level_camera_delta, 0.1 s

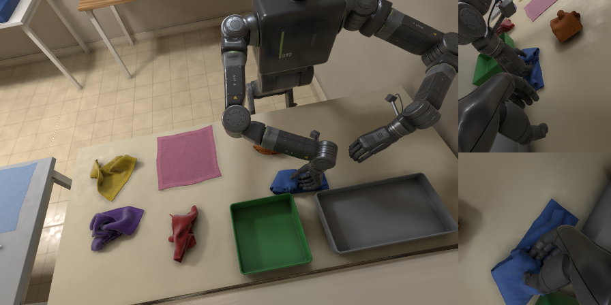R 187 874 361, -67 74 -2, 74 67 2, 27, tips 15 26 125, 21 67 125, 4 68 125, -13 68 121, -28 70 109. L 420 793 429, 0 100 0, 97 0 25, 41, tips 15 -19 124, 21 -75 125, 4 -75 125, -13 -76 122, -28 -78 109. Base. Camera 910, -9 87 49, 99 10 0

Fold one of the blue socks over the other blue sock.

R507498501500500497499t500500500i500500500m500500500r500500500l500500500 L500500500500500500499t500500500m500501500r500500500l500500500 B500500500
